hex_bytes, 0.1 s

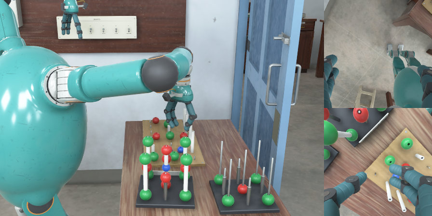R 66 500 1219, 0 100 -1, -75 1 66, 36, tips 0 -27 146, 12 26 147, -12 26 147. L -397 268 1716, 0 100 0, 61 0 -79, 126, tips 0 75 145, 12 -74 147, -12 -74 147. Base. Camera 657, 0 34 94, 100 -1 0

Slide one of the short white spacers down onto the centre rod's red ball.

7EF8EF8B3800800800B67800800800800800800800800800800800800800800800000800800800800800800800800800800800800
